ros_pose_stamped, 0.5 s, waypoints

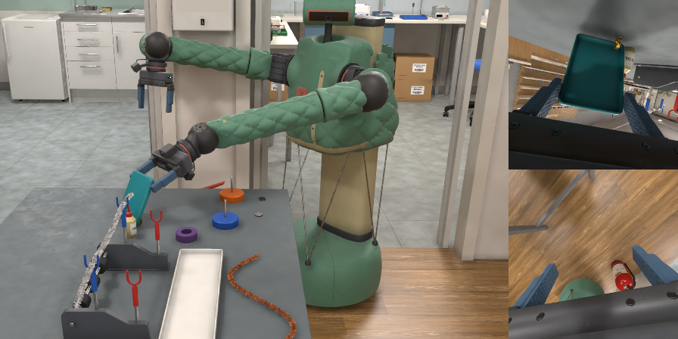R 838 -92 168, 15 6 -99, 31 -95 -2, 110. L 1147 337 103, 93 1 -37, -1 100 0, 89. Camera 1858 1544 654, -63 -69 -35, -74 67 1
right_pose: {position: {x: 0.8379, y: -0.0921, z: 0.1679}, orientation: {x: -0.984, y: -0.157, z: -0.079, w: 0.020}}
right_gripper: {position: 0.1100}
left_pose: {position: {x: 1.1466, y: 0.3372, z: 0.1032}, orientation: {x: -0.006, y: 0.829, z: 0.003, w: 0.560}}
left_gripper: {position: 0.0891}

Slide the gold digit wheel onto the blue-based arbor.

right_pose: {position: {x: 0.8377, y: -0.0929, z: 0.1683}, orientation: {x: -0.984, y: -0.156, z: -0.079, w: 0.020}}
left_pose: {position: {x: 1.0841, y: 0.3818, z: 0.1093}, orientation: {x: 0.047, y: 0.862, z: -0.029, w: 0.504}}
left_gripper: {position: 0.0791}
